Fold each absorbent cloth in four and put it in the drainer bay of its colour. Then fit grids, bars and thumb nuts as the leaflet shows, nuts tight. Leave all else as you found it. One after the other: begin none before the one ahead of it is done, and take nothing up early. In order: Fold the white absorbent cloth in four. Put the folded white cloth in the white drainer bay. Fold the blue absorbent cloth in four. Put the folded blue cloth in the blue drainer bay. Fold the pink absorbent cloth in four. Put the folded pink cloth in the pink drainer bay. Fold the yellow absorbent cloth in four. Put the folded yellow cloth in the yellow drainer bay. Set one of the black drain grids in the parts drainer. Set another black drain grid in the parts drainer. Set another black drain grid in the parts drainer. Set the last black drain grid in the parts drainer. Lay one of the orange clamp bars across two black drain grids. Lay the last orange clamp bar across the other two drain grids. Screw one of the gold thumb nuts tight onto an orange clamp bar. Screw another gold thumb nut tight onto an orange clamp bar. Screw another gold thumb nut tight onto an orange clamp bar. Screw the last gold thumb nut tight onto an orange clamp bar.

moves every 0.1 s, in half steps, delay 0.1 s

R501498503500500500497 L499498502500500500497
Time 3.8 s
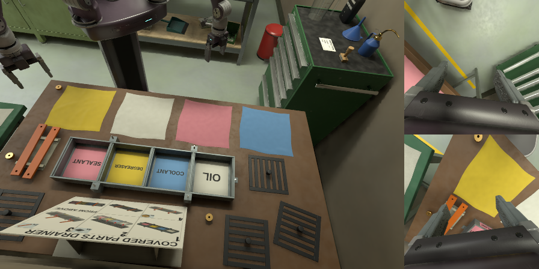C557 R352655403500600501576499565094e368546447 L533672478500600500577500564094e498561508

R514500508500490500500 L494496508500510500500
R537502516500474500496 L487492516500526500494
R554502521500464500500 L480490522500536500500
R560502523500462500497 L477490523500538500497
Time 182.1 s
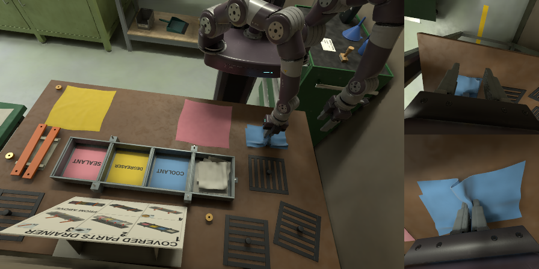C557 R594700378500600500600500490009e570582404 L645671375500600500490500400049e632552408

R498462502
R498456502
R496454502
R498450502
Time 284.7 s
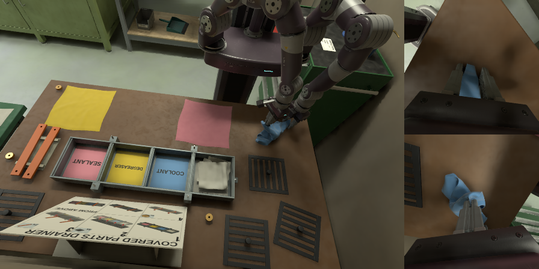C557 R592686386500600500467500595002e565569414 L626704397500600500541500409036e627576391

hold
hold
hold
L498498502500500498490
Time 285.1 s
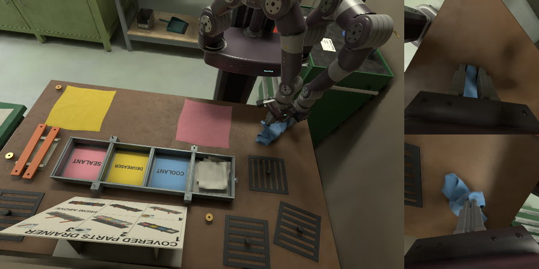C557 R592686386500600500467500595002e565569414 L626703398500600500542500409026e627576391

L498498502500500498490
L498498502500500500500
hold
L498498502500500500493
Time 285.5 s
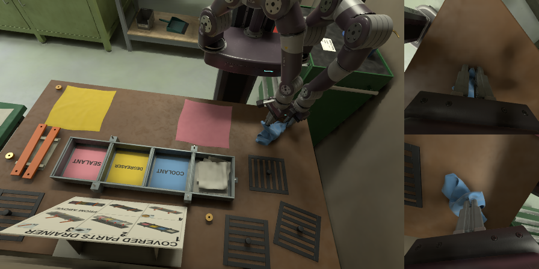C557 R592686386500600500467500595002e565569414 L626703398500600500541500409016e627576391

hold
hold
hold
L498498502500500500495
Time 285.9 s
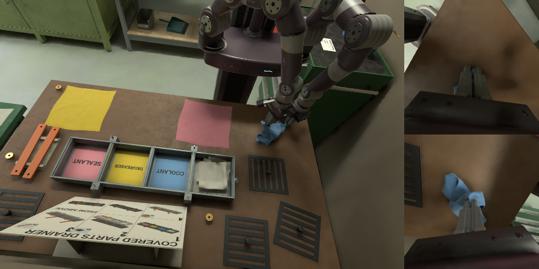C557 R592686386500600500467500595002e565569414 L626703398500600500541500409008e627576391

hold
hold
hold
hold
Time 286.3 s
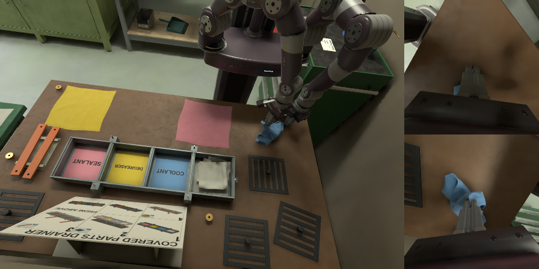C557 R592686386500600500467500595002e565569414 L626703398500600500541500409003e627576391

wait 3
R494496503 L498492502
R490496503 L498484500
R486494503 L498478500
R484490504 L498474500500502500500
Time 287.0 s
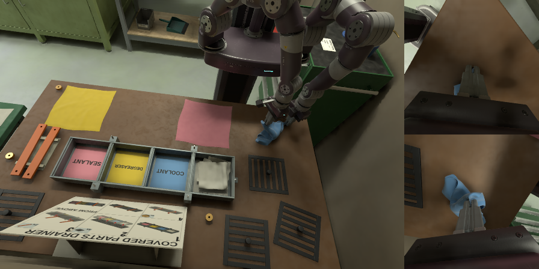C557 R591685386500600500467500595002e564569414 L626701397500600500541500409003e626573392

R482486504500498500500 L498470496500514500500
R480482504500496500500 L495462492500528500500
R478476502500494500500 L495452486500536500500
R476468502500494500500 L492444483500536500500
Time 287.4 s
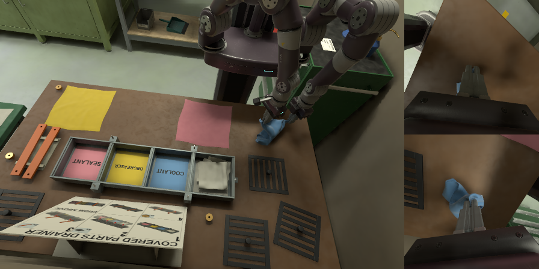C557 R587682386501600500465500594002e561565415 L626693395500600499526499403003e625565397

R474464503500494502500 L490440477500536500500
R476460500500494502500 L487436473500536500500
R476458500500494500500 L489434469500536500500
R478458500500494500500 L489436471500534500500
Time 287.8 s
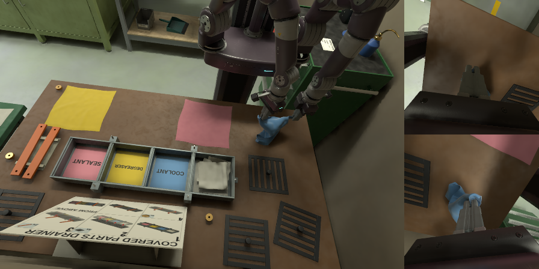C557 R582674386501600500461500592002e556559417 L624680389500600499500499400003e622554404

R478454496 L487434469502522500500
R479450490 L487430467
R478446482 L484428463500502500500
R477442474 L484426459
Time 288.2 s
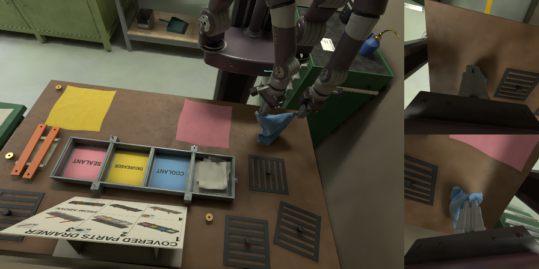C557 R578664384501600500460500591002e551553420 L622666382500600499490499400003e620545413

R479440470 L484428457
R481440468 L484430457
R481444468 L484436459
R483450470 L486444461
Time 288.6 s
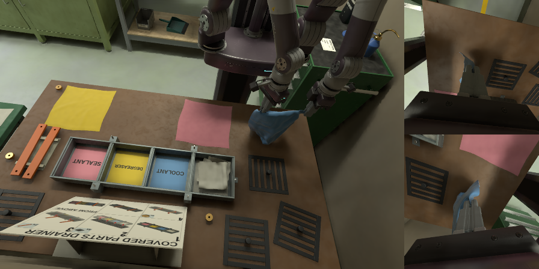C557 R574651377501600500459500591002e546549422 L619652373500600499490499400003e618540419

R485458471 L488454465
R487462473 L489460467
R485468473e496500496 L489464469e497490488
R485468473e493498495 L491466471e497492490
